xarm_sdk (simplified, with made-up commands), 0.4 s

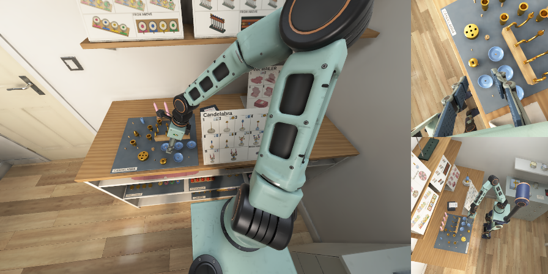R 385 250 161, 7 37 -93, 98 -19 0, 56. Base. Head -7 53. Camera -6 126 714, 60 -7 -80, -12 -99 0
arm.set_servo_cartesian([384.8, 250.1, 160.9, -179.9, -22.2, 79.0])
arm.set_gripper_position(345)
base.move(0.0, 0.0, 0.0)
head.move(-6.6, 52.8)

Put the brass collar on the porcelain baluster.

arm.set_servo_cartesian([375.8, 300.4, 88.9, -180.3, -20.3, 87.2])
base.move(0.0, -0.2, 0.0)
